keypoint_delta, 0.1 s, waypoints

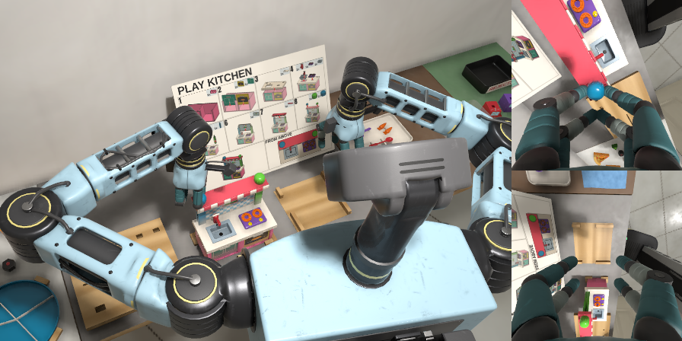R 251 888 731, 0 100 -1, 46 -1 -89, 51, tips 19 -34 130, 19 34 131, -19 34 131, -19 -34 131. L -71 926 616, 0 100 0, -8 0 -100, 17, tips 19 15 130, 19 -19 131, -19 -5 127, -19 6 127. Base. Camera 1109, 6 80 60, 100 -7 0

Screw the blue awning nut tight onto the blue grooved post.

R500500500499501504503500496t500500500i500501500m500501500r500499500 L504500510488500520513500480t500485494i500523490m500510495r500491496 B501500500
